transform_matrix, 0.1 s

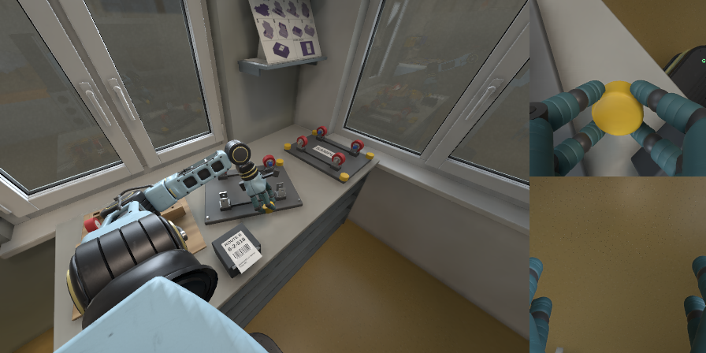R 173 -338 573, 1 0 -100, 99 16 0, 112, tips 19 -66 131, 19 66 131, -19 66 131, -19 -66 131. L 409 332 782, 17 -41 -89, -74 -65 16, 18, tips 19 17 130, 19 -17 130, -19 -18 130, -19 18 130. Base. Head 44 41. Camera 112 59 1266, 54 53 -65, 70 -72 0
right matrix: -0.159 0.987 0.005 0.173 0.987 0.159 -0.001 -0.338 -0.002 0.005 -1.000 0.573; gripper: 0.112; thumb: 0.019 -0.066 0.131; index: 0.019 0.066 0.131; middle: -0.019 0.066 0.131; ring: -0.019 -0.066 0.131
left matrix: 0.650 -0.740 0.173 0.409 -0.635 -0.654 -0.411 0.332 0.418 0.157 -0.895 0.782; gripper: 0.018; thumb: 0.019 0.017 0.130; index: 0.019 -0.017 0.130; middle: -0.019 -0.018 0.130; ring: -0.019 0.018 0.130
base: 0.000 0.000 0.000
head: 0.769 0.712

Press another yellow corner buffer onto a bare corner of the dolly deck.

right matrix: -0.159 0.987 0.005 0.174 0.987 0.159 0.001 -0.338 0.000 0.005 -1.000 0.573
left matrix: 0.644 -0.753 0.135 0.472 -0.683 -0.646 -0.342 0.303 0.344 0.128 -0.930 0.771; gripper: 0.003; thumb: 0.019 0.002 0.124; index: 0.019 0.008 0.118; middle: -0.019 0.007 0.118; ring: -0.019 -0.008 0.117
head: 0.766 0.714
